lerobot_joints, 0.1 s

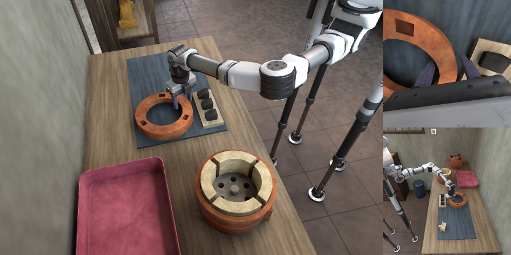R joints -1 93 101 91 87 79 8, 643 -381 43, 0 -1 -100, -99 12 0, 60. Torso joints 597. Base. Camera 1158 250 834, -43 -49 -76, -71 70 -5
{"j1.pos": -1.3, "j2.pos": 93.1, "j3.pos": 100.7, "j4.pos": 90.7, "j5.pos": 86.9, "j6.pos": 78.9, "j7.pos": 8.0, "grip.pos": 54, "t1.pos": 597.5, "forward.pos": 0.0, "left.pos": 0.0, "turn_left.pos": 0.0}

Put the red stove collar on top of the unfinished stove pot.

{"j1.pos": -1.3, "j2.pos": 93.1, "j3.pos": 100.6, "j4.pos": 90.6, "j5.pos": 86.9, "j6.pos": 78.9, "j7.pos": 8.0, "grip.pos": 18, "t1.pos": 597.5, "forward.pos": 0.0, "left.pos": 0.0, "turn_left.pos": 0.0}
